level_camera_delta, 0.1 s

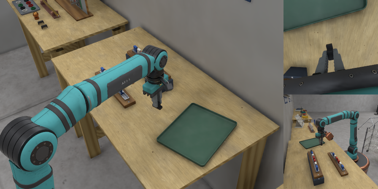R -6 868 969, 1 100 0, -66 0 -75, 15. Base. Camera 1827, -5 64 76, 100 8 0

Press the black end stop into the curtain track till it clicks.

R452500538500510501485 B500500500
